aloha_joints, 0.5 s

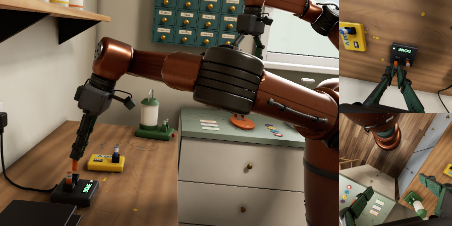R joints 135 45 -91 78 -51 97 -120, 510 14 342, 0 0 -100, 0 100 0, 138. L joints 40 104 -30 103 90 -78 59, 564 643 121, 22 18 -96, -64 77 0, 13. Torso joints 274. Camera -209 1097 444, 69 -69 -22, -69 -72 9
[0.697, 1.818, -0.532, 1.805, 1.565, -1.358, 1.035, 0.09, 2.359, 0.781, -1.593, 1.355, -0.888, 1.691, -2.086, 1.00, 0.274]

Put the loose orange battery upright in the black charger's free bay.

[0.682, 1.811, -0.541, 1.801, 1.553, -1.336, 1.034, 0.00, 2.359, 0.780, -1.593, 1.355, -0.888, 1.691, -2.086, 1.00, 0.274]
